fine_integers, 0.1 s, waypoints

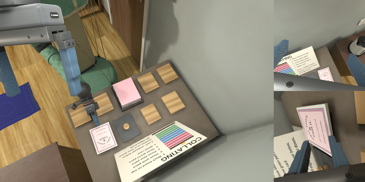R 652 -228 858, 79 -23 -57, -54 15 -82, 34. L 761 -241 1590, 62 -38 -69, -67 -71 -21, 110. Base. Camera 946 -195 1859, -28 25 -93, 64 77 2
65248,-22775,85768,-14294,18918,-9977,3435,76061,-24112,159039,25529,-11494,11951,11000,0,0,0

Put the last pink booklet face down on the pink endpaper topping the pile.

65763,-22940,84599,-14331,18992,-9879,3435,76053,-24092,159049,25518,-11415,11830,11000,-4,10,-4
